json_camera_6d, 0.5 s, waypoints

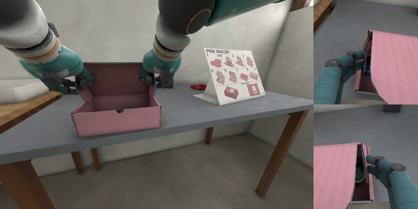R -10 -73 372, -20 26 94, 97 -5 22, 0, tips 0 -7 145, 12 7 146, -12 8 147. L -219 -49 319, -23 27 94, 95 -15 27, 0, tips 0 7 145, 12 -7 146, -12 -9 146. Base. Camera 202, 0 -93 -36
{"right": {"position": [-0.010, -0.073, 0.372], "rotation": [-0.105, -0.963, 0.247, 0.973, -0.048, 0.224], "gripper": 0.000, "thumb": [0.000, -0.007, 0.145], "index": [0.012, 0.007, 0.146], "middle": [-0.012, 0.008, 0.147]}, "left": {"position": [-0.219, -0.049, 0.319], "rotation": [-0.217, -0.950, 0.223, 0.949, -0.152, 0.275], "gripper": 0.000, "thumb": [0.000, 0.007, 0.145], "index": [0.012, -0.007, 0.146], "middle": [-0.012, -0.009, 0.146]}, "base": [0.000, 0.000, 0.000]}

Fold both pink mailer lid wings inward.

{"right": {"position": [-0.010, -0.061, 0.378], "rotation": [-0.105, -0.981, 0.162, 0.969, -0.064, 0.240], "gripper": 0.000, "thumb": [0.000, -0.001, 0.142], "index": [0.012, 0.000, 0.143], "middle": [-0.012, 0.001, 0.144]}, "left": {"position": [-0.219, -0.041, 0.323], "rotation": [-0.180, -0.973, 0.145, 0.954, -0.137, 0.266], "gripper": 0.000, "thumb": [0.000, -0.007, 0.138], "index": [0.012, 0.005, 0.140], "middle": [-0.012, 0.005, 0.140]}, "base": [0.000, 0.000, 0.000]}
